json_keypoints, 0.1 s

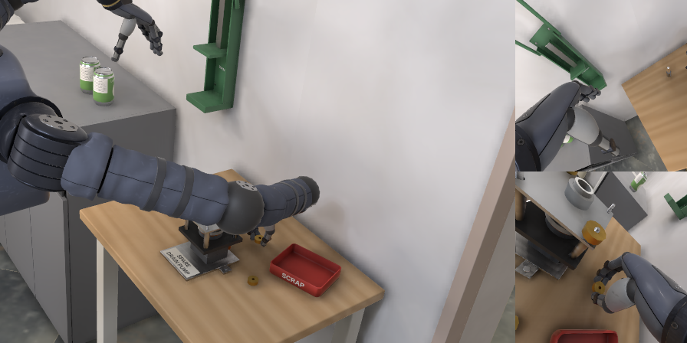R 614 -184 36, 5 2 -100, 3 100 3, 17, tips 15 31 124, 24 62 125, 7 64 125, -10 43 56, -22 42 51. L 478 180 403, 0 0 -100, -100 0 0, 96, tips 15 12 123, 21 -106 124, 4 -106 125, -13 -107 122, -28 -104 102. Camera -302 -1082 958, 61 62 -50, 76 -64 12
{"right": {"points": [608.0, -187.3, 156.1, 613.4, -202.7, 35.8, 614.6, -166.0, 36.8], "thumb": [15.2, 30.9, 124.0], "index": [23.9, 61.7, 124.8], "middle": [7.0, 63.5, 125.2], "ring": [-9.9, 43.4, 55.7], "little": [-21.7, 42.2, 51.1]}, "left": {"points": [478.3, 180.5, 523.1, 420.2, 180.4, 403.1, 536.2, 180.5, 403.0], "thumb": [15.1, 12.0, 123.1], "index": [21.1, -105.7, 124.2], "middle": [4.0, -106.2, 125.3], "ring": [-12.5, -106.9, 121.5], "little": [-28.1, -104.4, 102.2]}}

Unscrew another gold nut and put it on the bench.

{"right": {"points": [605.8, -185.0, 139.2, 611.8, -192.7, 19.1, 614.3, -171.3, 19.8], "thumb": [17.7, 50.6, 117.1], "index": [22.7, 53.4, 122.1], "middle": [6.0, 52.8, 121.1], "ring": [-10.2, 42.8, 55.8], "little": [-21.2, 41.8, 51.6]}, "left": {"points": [478.6, 181.0, 522.9, 420.4, 181.0, 403.0, 536.4, 181.1, 402.9]}}
